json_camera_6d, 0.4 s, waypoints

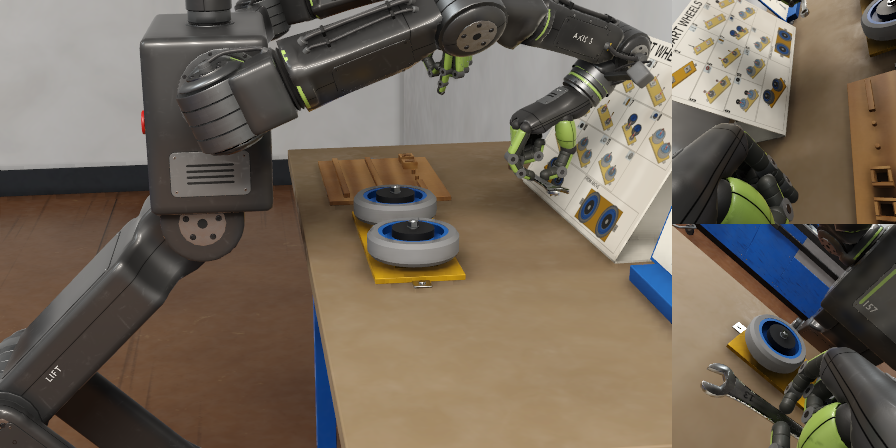R 276 -58 1520, -11 97 23, -97 -5 -26, 2, tips 18 33 107, 19 56 108, 6 44 64, -10 43 57, -21 41 52. L 191 -247 1971, 1 95 30, -57 -24 78, 0, tips 21 -44 80, 17 -48 124, 6 -44 75, -10 -41 66, -22 -39 60. Base. Camera 508, -2 -95 -31
{"right": {"position": [0.276, -0.058, 1.520], "rotation": [0.236, 0.255, -0.938, -0.965, -0.050, -0.257], "gripper": 0.002, "thumb": [0.018, 0.033, 0.107], "index": [0.019, 0.056, 0.108], "middle": [0.006, 0.044, 0.064], "ring": [-0.010, 0.043, 0.057], "little": [-0.021, 0.041, 0.052]}, "left": {"position": [0.191, -0.247, 1.971], "rotation": [-0.820, 0.185, -0.542, -0.572, -0.242, 0.783], "gripper": 0.000, "thumb": [0.021, -0.044, 0.080], "index": [0.017, -0.048, 0.124], "middle": [0.006, -0.044, 0.075], "ring": [-0.010, -0.041, 0.066], "little": [-0.022, -0.039, 0.060]}, "base": [0.000, 0.000, 0.000]}

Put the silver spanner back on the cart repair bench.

{"right": {"position": [0.276, -0.021, 1.519], "rotation": [0.450, 0.236, -0.861, -0.885, -0.012, -0.465], "gripper": 0.000, "thumb": [0.018, 0.035, 0.105], "index": [0.020, 0.052, 0.106], "middle": [0.007, 0.044, 0.064], "ring": [-0.010, 0.043, 0.057], "little": [-0.020, 0.041, 0.053]}, "left": {"position": [0.191, -0.247, 1.971], "rotation": [-0.820, 0.185, -0.542, -0.572, -0.242, 0.784], "gripper": 0.000, "thumb": [0.021, -0.044, 0.080], "index": [0.017, -0.048, 0.124], "middle": [0.006, -0.044, 0.075], "ring": [-0.010, -0.041, 0.066], "little": [-0.022, -0.039, 0.060]}, "base": [0.000, 0.000, 0.000]}
